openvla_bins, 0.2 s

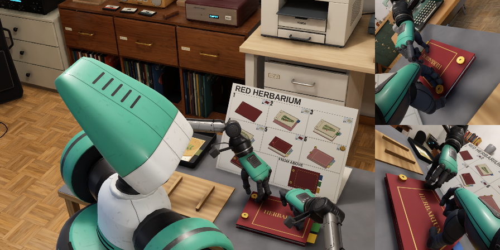R 304 268 1535, -6 60 79, -36 -76 55, 34, tips 16 12 108, 16 78 108, 6 44 75, -10 40 66, -22 39 60. L 209 218 1613, 5 82 57, -67 -40 63, 30, tips 15 -25 124, 24 -69 125, 6 -71 125, -10 -41 60, -22 -40 55. Base. Camera 1131, -7 -83 -56

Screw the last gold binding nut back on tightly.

128 128 128 128 128 128 102 128 128 128 128 128 128 128 128 128 128 128 128 128 128 128 128 128 128 123 71 89 83 128 128 128 128 128 128 128 129 128 128 129 130 128 128 129 128 128 128
